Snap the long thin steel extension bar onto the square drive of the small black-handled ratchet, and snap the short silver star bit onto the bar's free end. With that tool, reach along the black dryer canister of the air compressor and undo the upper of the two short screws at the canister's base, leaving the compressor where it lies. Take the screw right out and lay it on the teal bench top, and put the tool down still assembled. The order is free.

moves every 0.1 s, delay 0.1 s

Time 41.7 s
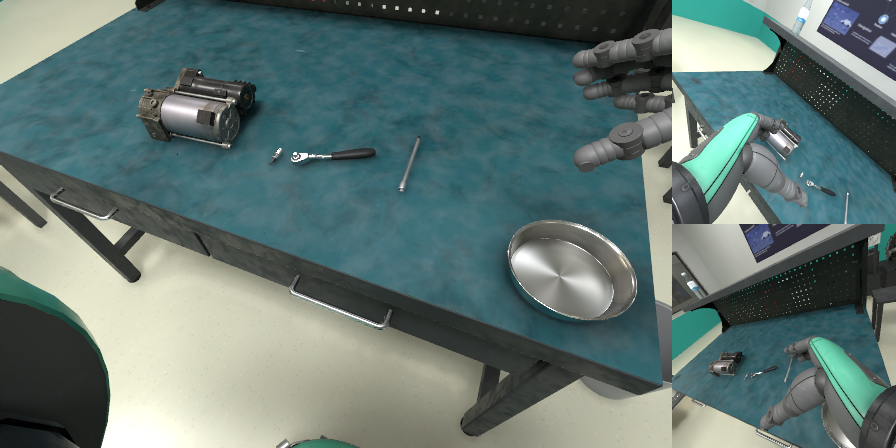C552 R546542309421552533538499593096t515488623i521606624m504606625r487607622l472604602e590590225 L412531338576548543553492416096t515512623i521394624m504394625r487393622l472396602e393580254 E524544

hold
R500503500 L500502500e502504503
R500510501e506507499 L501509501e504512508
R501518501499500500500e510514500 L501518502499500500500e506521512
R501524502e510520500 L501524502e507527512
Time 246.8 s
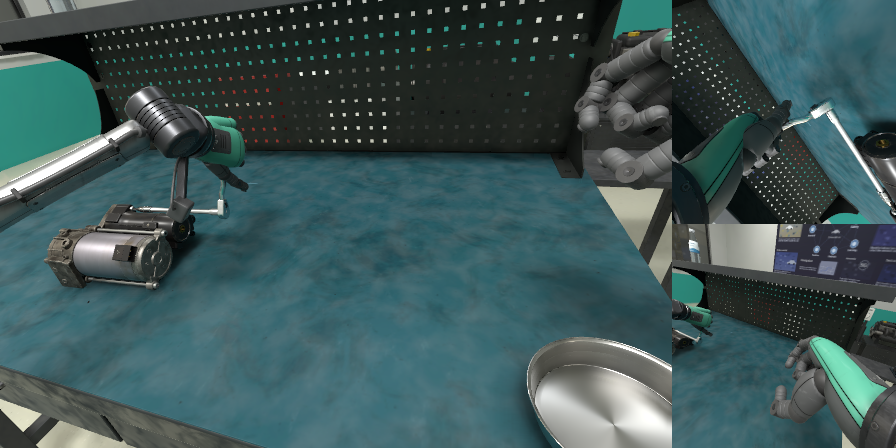C531 R550530321450578537510463592017t517525607i517570608m506544574r490540566l479539560e620530216 L438551401437535570422463449000t564404579i523458558m506461553r488462547l471460544e398539291 E519513

L492493478528501493500
L491496475532501492500
L491499475533501492500
L492502477532501493500
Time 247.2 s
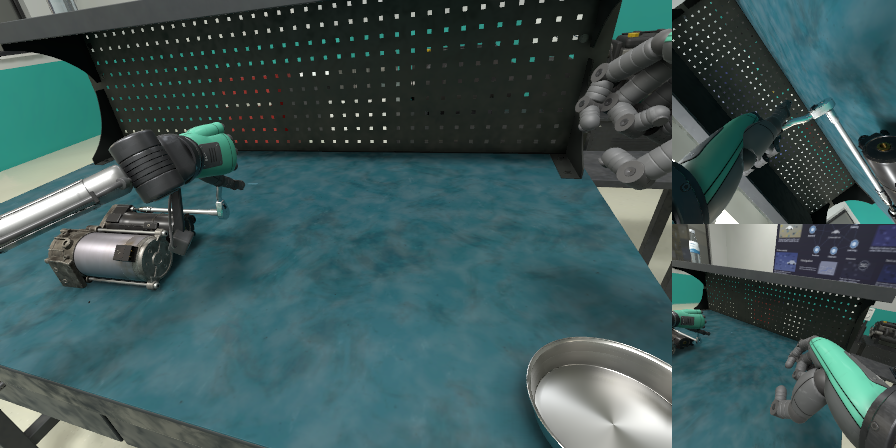C531 R550530321450578537510463592017t517525607i517570608m506544574r490540566l479539560e620531217 L436548394440514579420490441000t564404579i523458558m506461553r488462547l471460544e388542281 E519513

L492505478530501493500
L495504489
L500500507494500502500
L502498517482500505500
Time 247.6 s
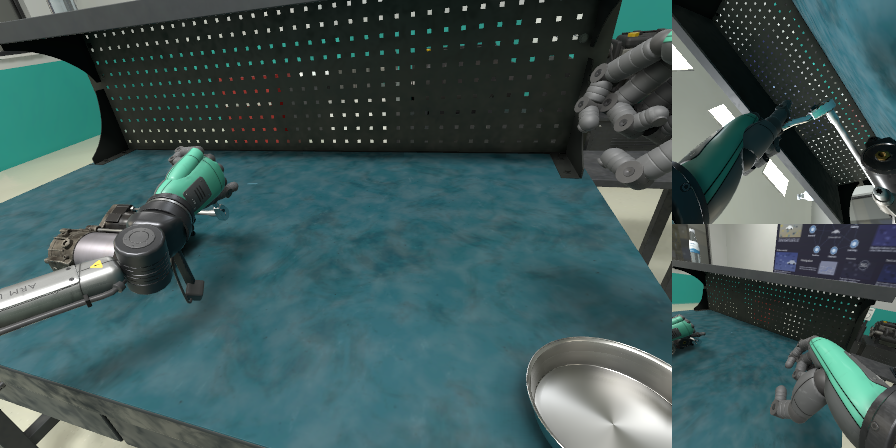C531 R550530322450578537510463592017t517525607i517570608m506544574r490540566l479539560e620530217 L434547385442489580419520444000t564404579i523458558m506461553r488462547l471460544e383545273 E519513

L502499515483500504500
L501501511487500503500e506494509
L501502510488500503500
L501501510489500503500
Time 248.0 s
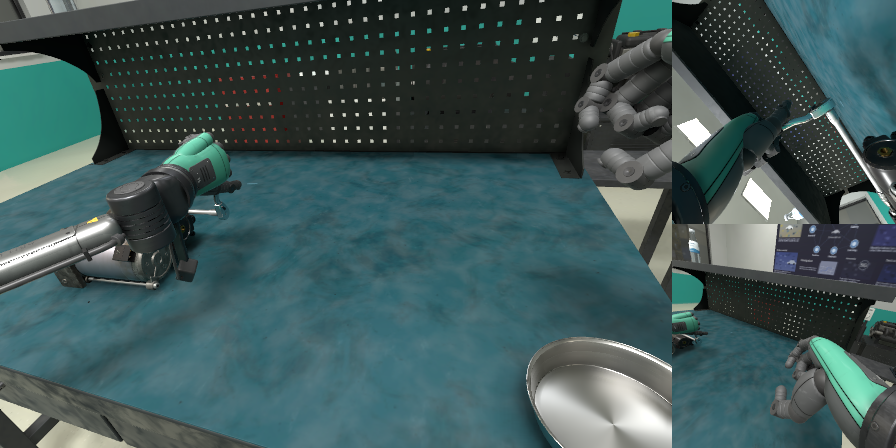C531 R550530322450578537510463592017t517525607i517570608m506544574r490540566l479539560e620530217 L435547390441504581419502441000t564404579i523458558m506461553r488462547l471460544e385543277 E519513

L501502510489500503500
L501502510489500502500
L501502509488500502500
L501502509488500503500
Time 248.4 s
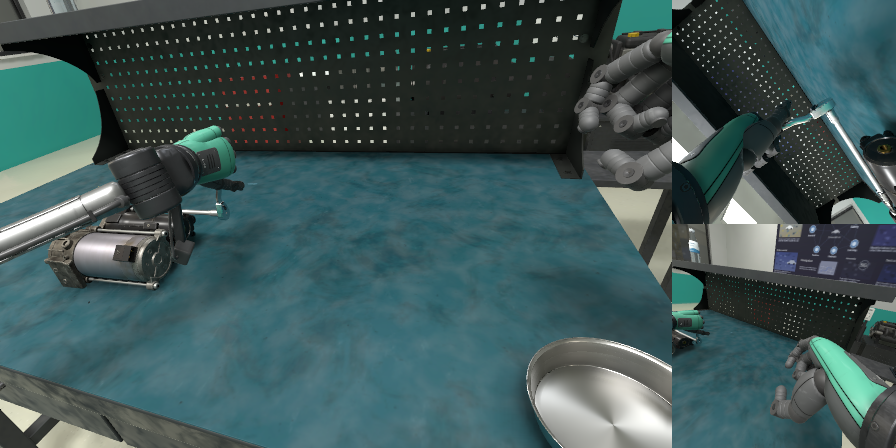C531 R550530322450578537510463592017t517525607i517570608m506544574r490540566l479539560e620530217 L436548394441514579420489442000t564404579i523458558m506461553r488462547l471460544e388542281 E519513

L501502510489500503500
L501502511488500503500
L502505515482500504500
L503507516479500505500
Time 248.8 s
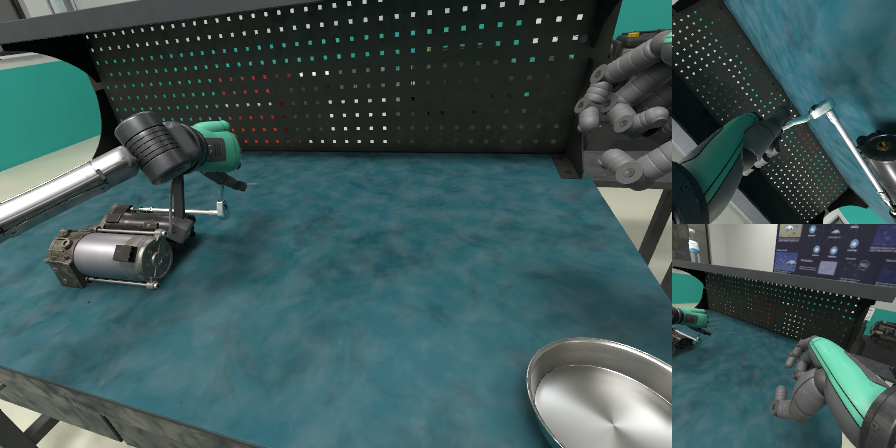C531 R550530322450578537510463592017t517525607i517570608m506544574r490540566l479539560e620530217 L437549398439525575421475444000t564404579i523458558m506461553r488462547l471460544e393541286 E519513

L500501503496501501500
L496494488517501496500
L492493477529500493500
L491496474532500492500
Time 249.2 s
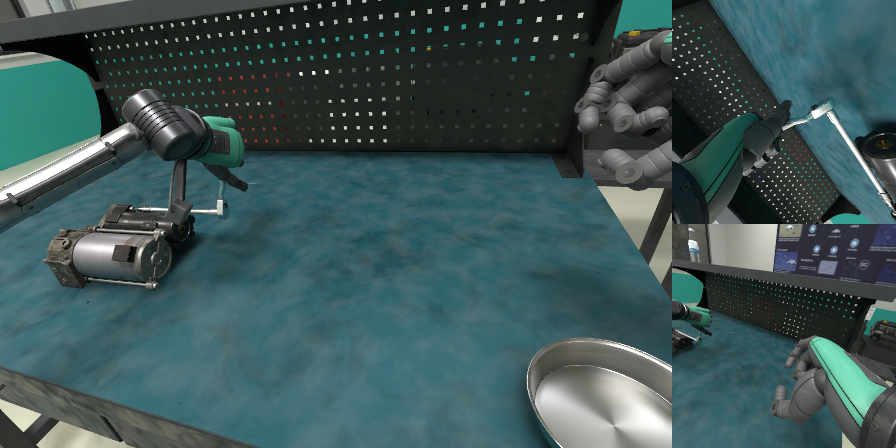C531 R550530322450578536510463592017t517525607i517570608m506544574r490540566l479539560e620530216 L437550399439529574421471446000t564404579i523458558m506461553r488462547l471460544e395540288 E519513

L491499475533501492500
L492502477532501493500
L492505478531501493500
L495503489517501496500
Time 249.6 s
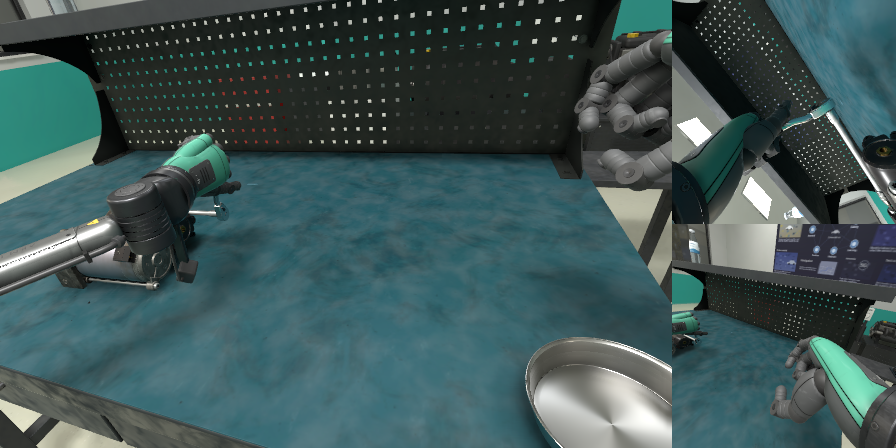C531 R550530322450578537510463592017t517525607i517570608m506544574r490540566l479539560e620531217 L435547388441499581420508441000t564404579i523458558m506461553r488462547l471460544e384544275 E519513

L500500507494500502500
L502497517482500505500
L502499515484501504500e505494508
L501501511488500503500e505494508
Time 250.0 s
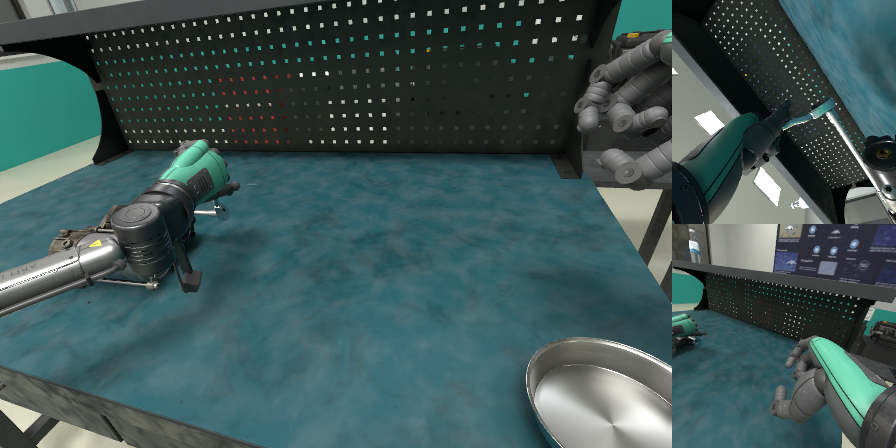C531 R550530322450578537510463592017t517525607i517570608m506544574r490540566l479539560e620531217 L435547388441498581419509442000t564404579i523458558m506461553r488462547l471460544e384545275 E519513

L500501509489500503500
L501501509489500502500
L501501510489500502500
L501502510489500503500
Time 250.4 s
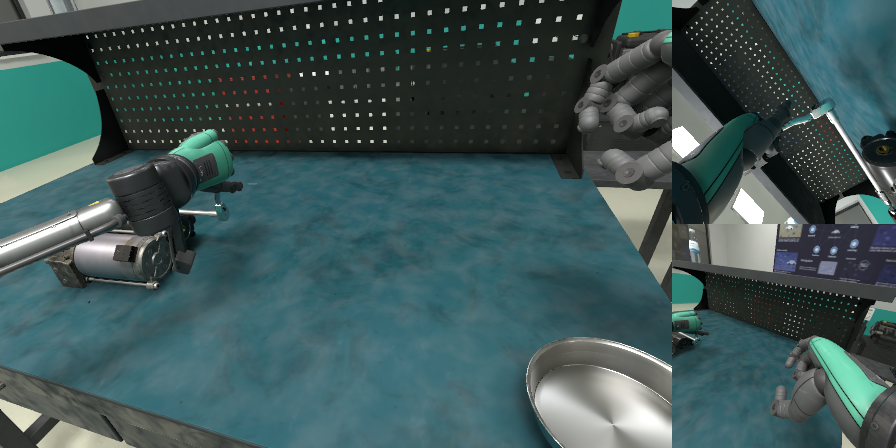C531 R550530322450578537510463592017t517525607i517570608m506544574r490540566l479539560e620531217 L436548392441509580419495441000t564404579i523458558m506461553r488462547l471460544e386543279 E519513

L501501509489500502500
L501501509489500502500
L501501510490500502500
L501502510489500503500
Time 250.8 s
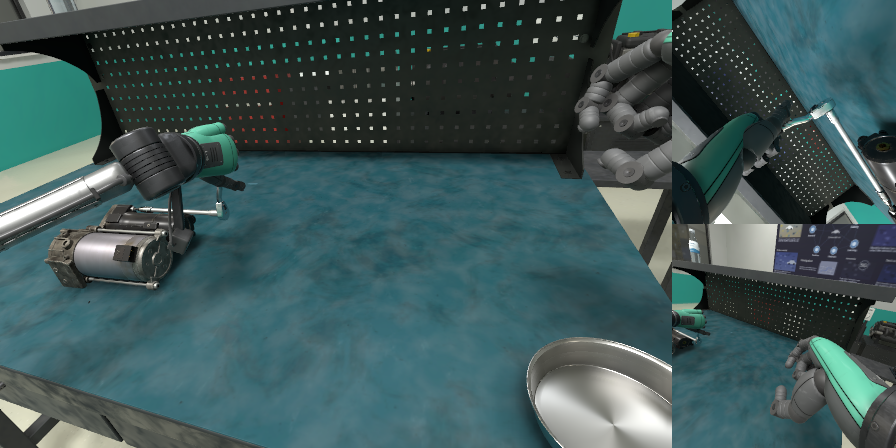C531 R550530322450578537510463592017t517525607i517570608m506544574r490540566l479539560e620530217 L437548396440520577420481443000t564404579i523458558m506461553r488462547l471460544e390541284 E519513

L502505514482500505500
L503507516479500505500
L500501504496500501500
L496494488517500496500
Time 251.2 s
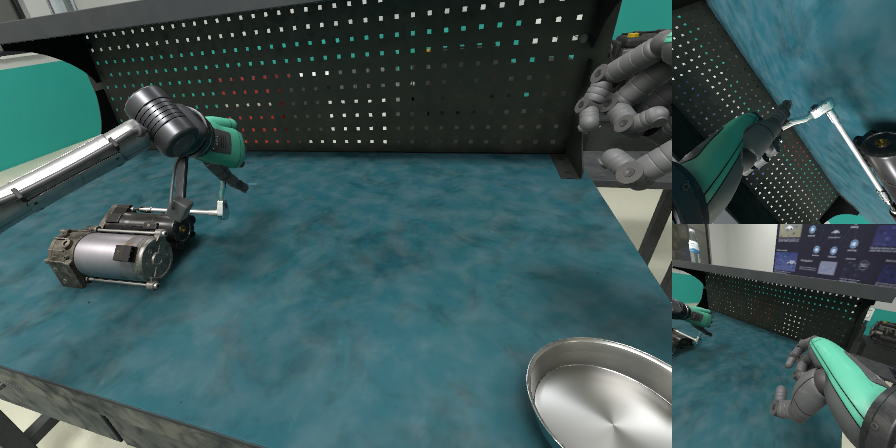C531 R550530322450578537510463592017t517525607i517570608m506544574r490540566l479539560e620530217 L438551401438535570422463449000t564404579i523458558m506461553r488462547l471460544e399539292 E519513

L492493477529501493500
L491495474533501492500
L491498475533501492500
L492501477532501492500
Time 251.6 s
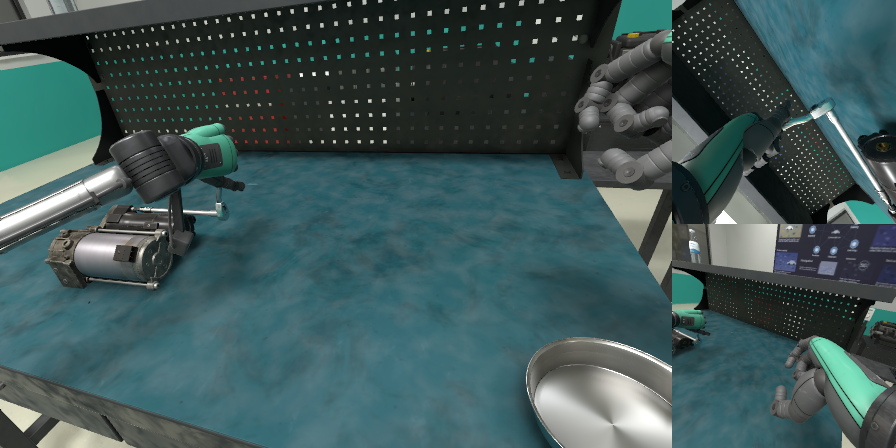C531 R550530322450578537510463592017t517525607i517570608m506544574r490540566l479539560e620531217 L436548394440514579420489441000t564404579i523458558m506461553r488462547l471460544e388543281 E519513

L492504478531501493500
L494504485522501495500
L498502497507501498500
L500500506496500501500
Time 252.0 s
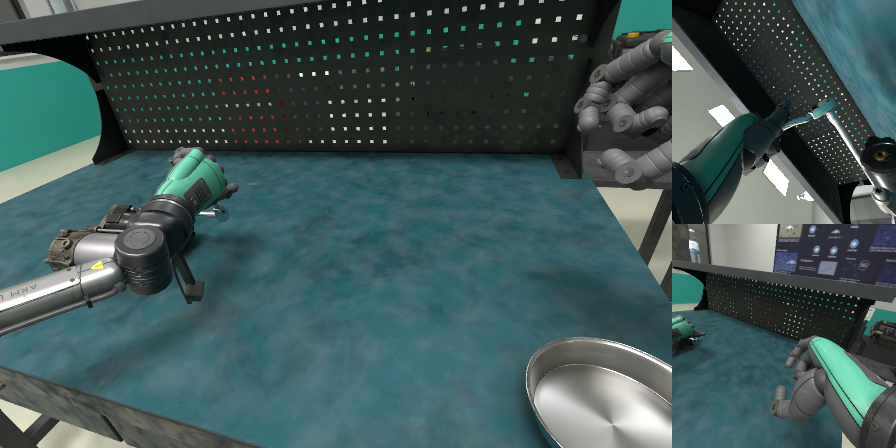C531 R550530322450578537510463592017t517525607i517570608m506544574r490540566l479539560e620531217 L434547384442487580419522445000t564404579i523458558m506461553r488462547l471460544e382545273 E519513

L500498509492500502500
L500498509491500502500
L500498509491500502500
L500499509490500502500
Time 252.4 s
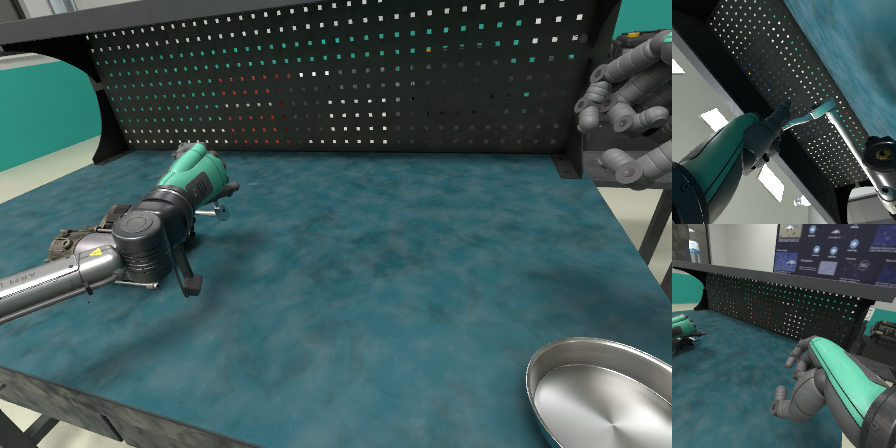C531 R550530322450578537510463592017t517525607i517570608m506544574r490540566l479539560e620531217 L435547387441495581419512442000t564404579i523458558m506461553r488462547l471460544e384545275 E519513

L500500509490500502500e504495506
L501500509490500502500e505493508
L501501510490500502500e505495508
L501501510489501502500e506498508
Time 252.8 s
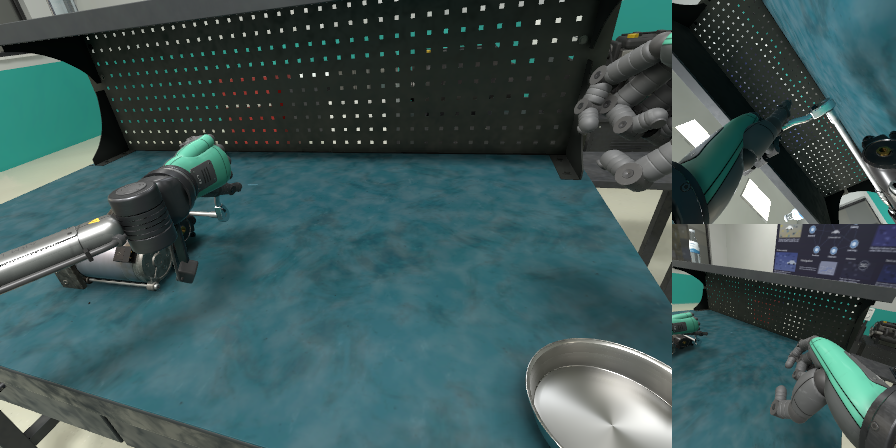C531 R550530322450578537510463592017t517525607i517570608m506544574r490540566l479539560e620531217 L435547390441504581419501441000t564404579i523458558m506461553r488462547l471460544e385543277 E519513

L500501510489500502500
L500501509490500502500
L501501509490500502500
L501501510489500502500
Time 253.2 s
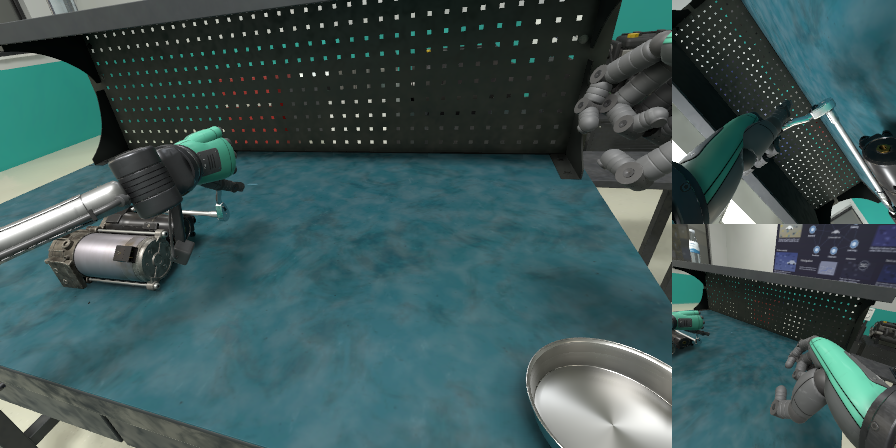C531 R550530322450578537510463592017t517525607i517570608m506544574r490540566l479539560e620531217 L436548394440516579420486442000t564404579i523458558m506461553r488462547l471460544e389542282 E519513

L501501510489500502500
L501501510489500502500
L502504514483500504500
L503507518477500505500
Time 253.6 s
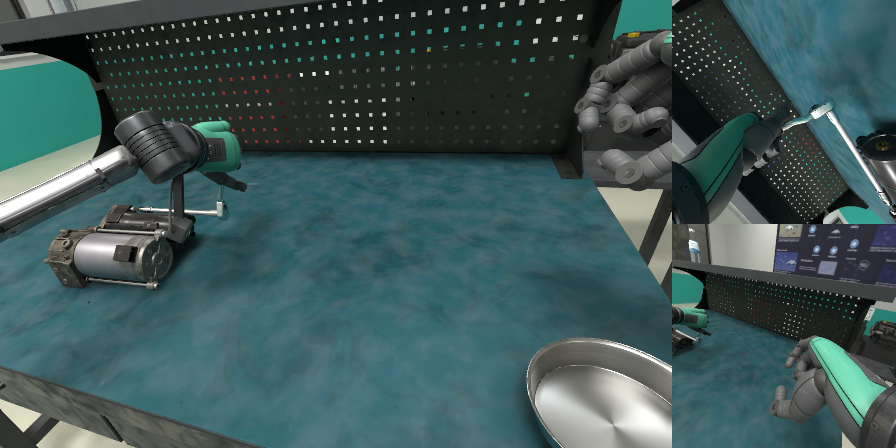C531 R550530322450578537510463592017t517525607i517570608m506544574r490540566l479539560e620531217 L437549398439526575421475445000t564404579i523458558m506461553r488462547l471460544e393541286 E519513

L503505512484500504500
L501502504
hold
hold
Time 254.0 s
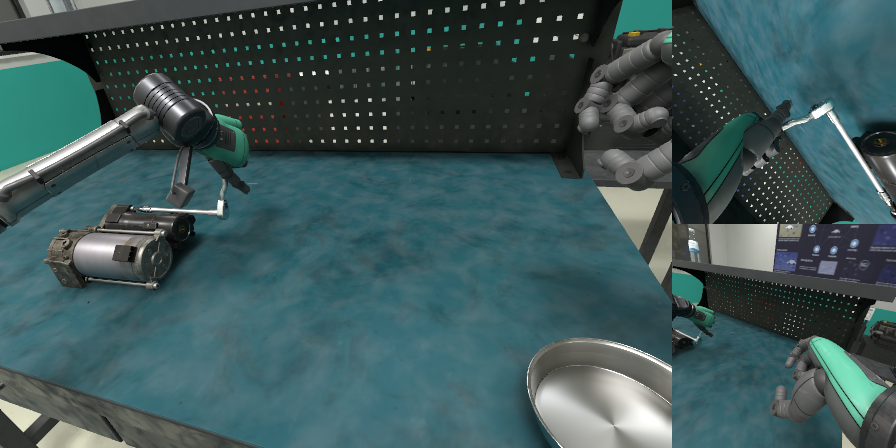C531 R550530322450578537510463592017t517525607i517570608m506544574r490540566l479539560e620530217 L438552402437538568423458452000t564404579i523458558m506461553r488462547l471460544e402538293 E519513

L497495492512500497500
L494492484524500494500
L492492477530500492500
L491495475533500492500m499498501r499498501l501499502
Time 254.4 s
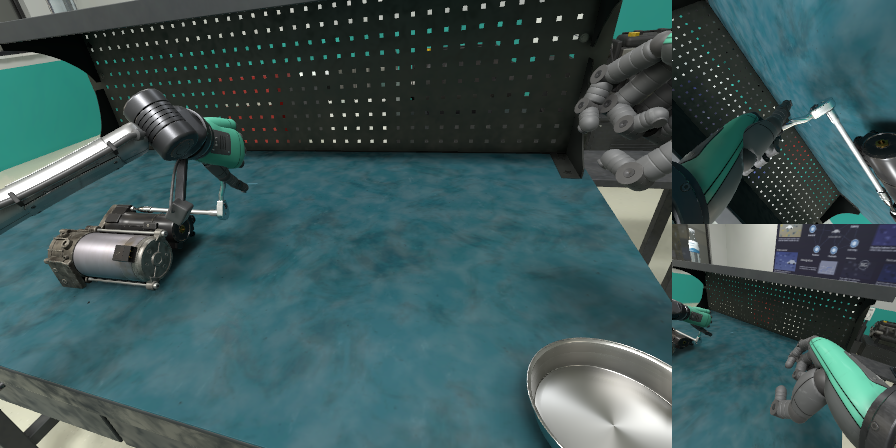C531 R550530322450578537510463592017t517525607i517570608m506544574r490540566l479539560e620531217 L437549398439525575421475444000t564404579i523458558m506461553r488462547l471460544e391541284 E519513

L491498475533501492500
L491501477532501492500m500496500r500498499l500499498
L491504479531501492500r500498498
L495504489517501496500
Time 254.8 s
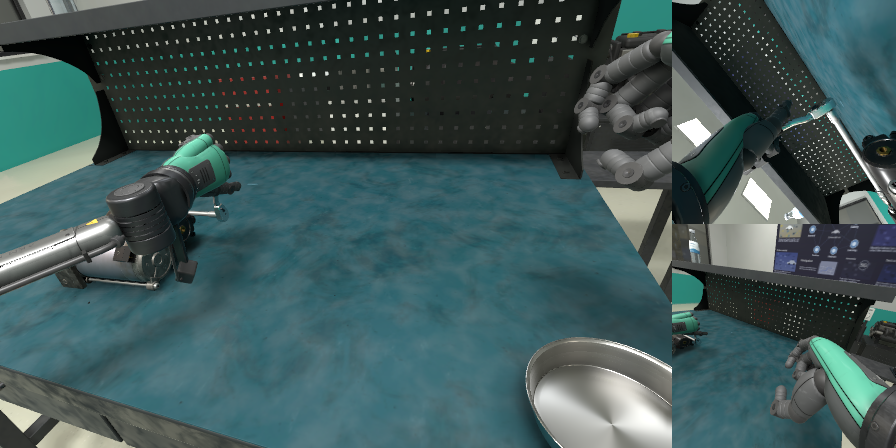C531 R550530322450578537510463592017t517525607i517570608m506544574r490540566l479539560e620531217 L435547388441499581419508441000t564404579i523458558m505461553r488462548l471460545e384544275 E519513

L499500507494500502500
L501497517482499504500
L501498515484500503500
L501500511488501503500e505494508
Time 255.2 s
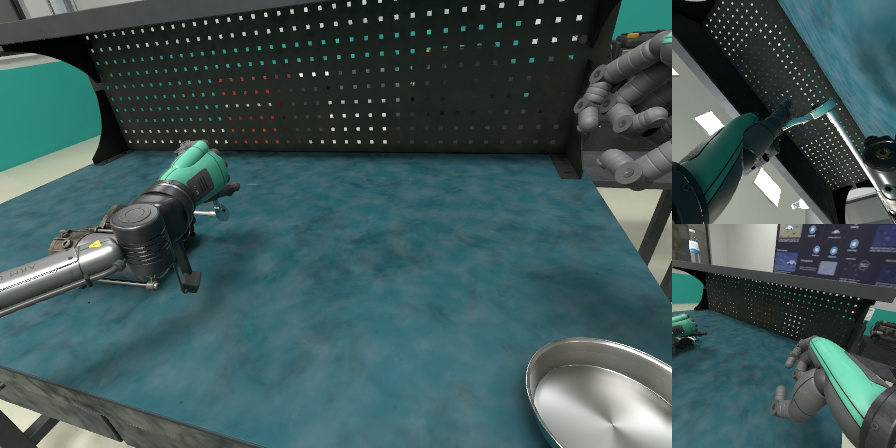C531 R550530322450578537510463592017t517525607i517570608m506544574r490540566l479539560e620531217 L435547388441498581419509442000t564404579i523458558m506461553r488462547l471460544e384545275 E519513

L500501510489500502500
L500501510489500502500
L500501510489500502500
L500501510489500502500
